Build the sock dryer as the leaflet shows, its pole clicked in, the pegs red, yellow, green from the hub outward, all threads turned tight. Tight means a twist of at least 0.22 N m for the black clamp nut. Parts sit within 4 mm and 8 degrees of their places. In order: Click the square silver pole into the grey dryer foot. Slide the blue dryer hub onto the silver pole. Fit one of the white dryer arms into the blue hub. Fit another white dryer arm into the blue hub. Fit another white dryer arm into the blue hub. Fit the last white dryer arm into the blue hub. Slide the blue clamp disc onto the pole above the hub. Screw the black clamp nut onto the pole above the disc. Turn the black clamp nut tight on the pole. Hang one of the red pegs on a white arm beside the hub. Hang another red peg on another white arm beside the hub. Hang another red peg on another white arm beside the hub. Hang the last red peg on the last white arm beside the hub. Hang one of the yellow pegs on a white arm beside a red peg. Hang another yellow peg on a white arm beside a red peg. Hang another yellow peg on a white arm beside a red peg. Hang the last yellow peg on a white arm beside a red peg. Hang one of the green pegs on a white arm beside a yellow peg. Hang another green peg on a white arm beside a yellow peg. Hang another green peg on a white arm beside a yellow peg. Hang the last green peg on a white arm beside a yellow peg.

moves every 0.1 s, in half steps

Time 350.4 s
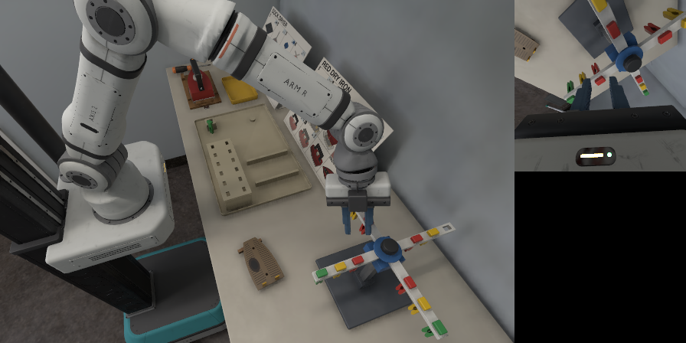C552 R545634318518592464595474480028e454535349

R425504616510536484500
R426510617511538485500
R433520617511538485500
R438528618511536485500
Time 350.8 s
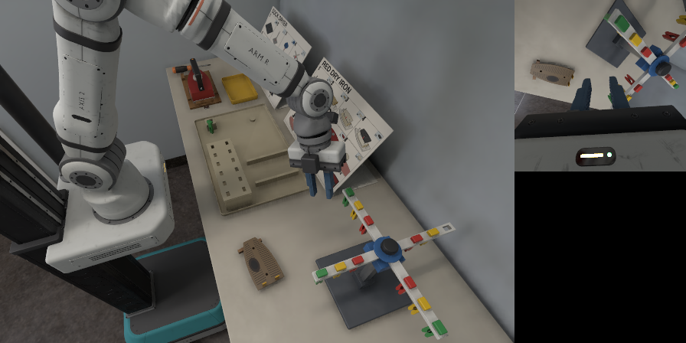C552 R530636342520592465582465455028e443529358

R445534623511536485500
R453534626511536485500
R461534628511536485500
R466534630511536485500
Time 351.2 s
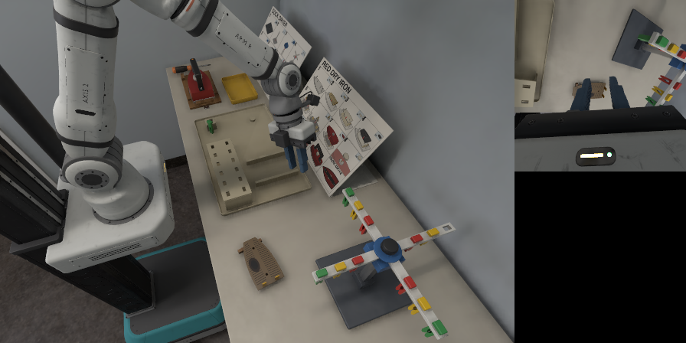C552 R521643367522592467564461433028e441528367

R466534630511536485500
R464532629511536485500
R456532629514538484500
R450530627514538484500
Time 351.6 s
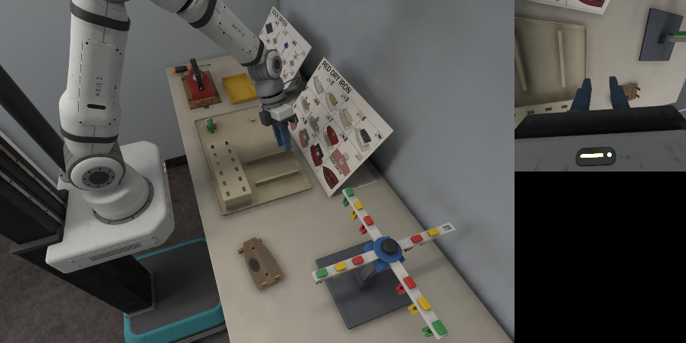C552 R513650393524592468539461417028e442531379

R444530622513536486500
R438528620513536486500
R430530618513536486500
R425528614513536486500
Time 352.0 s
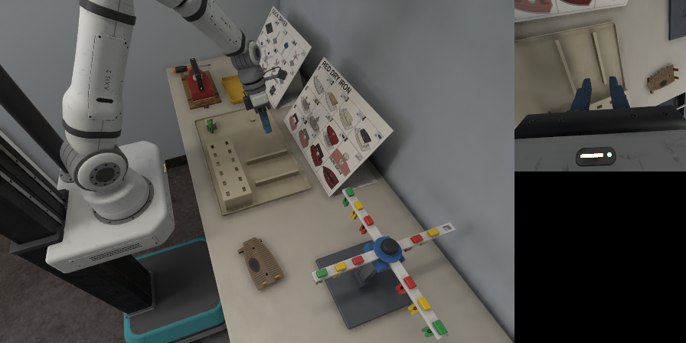C552 R503655415526592470516465408028e439534392

R419528608515536486500
R414528604515536486500
R406530597515536486500
R401530593513536486500
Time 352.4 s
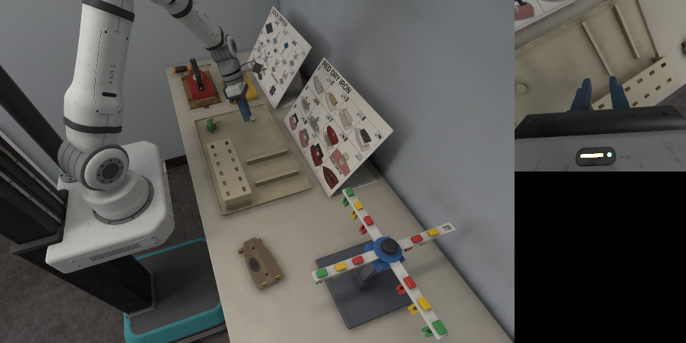C552 R486660437528592472488474404028e433538405

R396530587515536486500
R394532582515536486500
R390532575515536488500
R386536567515536488500
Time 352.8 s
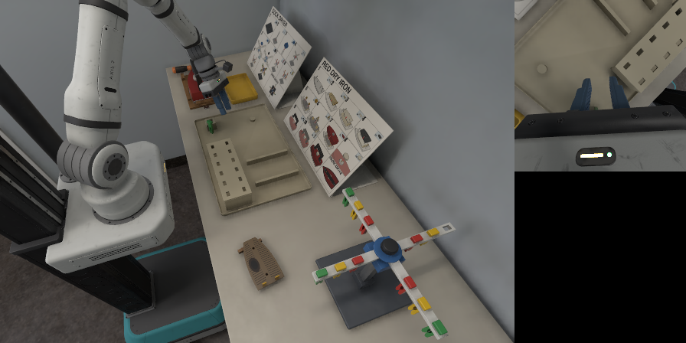C552 R462668456531591473459487410028e423543416

R390540557515534488500
R399544548514530490500
R430544533511520493500
R462538519506512496500
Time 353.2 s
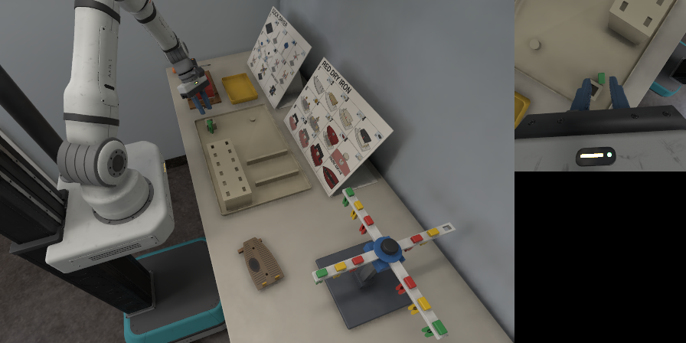C552 R442676467532591475441499420028e413549426

R487522506
hold
R500500500
hold
